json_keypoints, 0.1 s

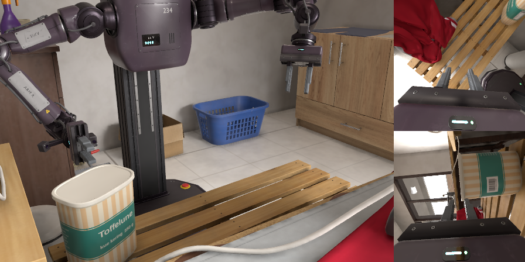R 446 -357 756, 100 4 -1, -1 0 -100, 24. L 595 205 876, 27 -35 -90, -79 -61 0, 40. Camera 1361 -562 1143, -81 47 -35, 50 86 -2
{"right": {"points": [326.1, -362.1, 757.0, 446.1, -357.5, 778.4, 445.8, -357.5, 734.0]}, "left": {"points": [562.0, 247.7, 983.6, 570.9, 186.9, 876.3, 618.3, 223.8, 876.1]}}

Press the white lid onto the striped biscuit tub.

{"right": {"points": [295.7, -362.9, 765.6, 415.7, -358.3, 795.6, 415.6, -358.4, 735.2]}, "left": {"points": [562.3, 248.1, 983.4, 571.1, 187.2, 876.1, 618.5, 224.0, 875.8]}}
